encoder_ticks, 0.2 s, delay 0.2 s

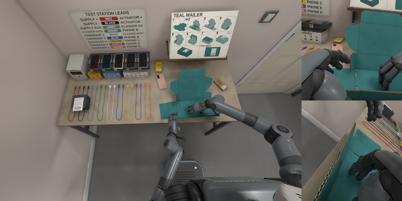R joints 51 35 -69 77 92 -47 -52, 563 -28 849, 1 0 -100, 3 100 0, 72, tips 17 2 124, 28 90 125, 6 91 124, -16 90 121. L joints -24 24 -30 117 -17 -24 80, 464 118 916, 37 -61 -70, -91 -37 -17, 96, tips 17 24 116, 30 -118 116, 6 -119 117, -19 -119 114. Torso joints 771. Base. Camera 191 300 1940, 41 2 -91, -2 -100 -3
2626,2445,1268,2925,3094,1514,1456,72,17,2,124,28,90,125,6,91,124,-16,90,121,1775,2318,1711,3378,1851,1772,2962,96,17,24,116,30,-118,116,6,-119,117,-19,-119,114,771,0,0,2048

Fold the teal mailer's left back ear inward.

2585,2502,1240,3053,3015,1560,1552,63,17,4,124,28,89,125,6,90,125,-17,90,121,1762,2319,1712,3379,1850,1783,2959,96,17,26,116,31,-118,116,6,-119,117,-19,-119,114,771,0,0,2048
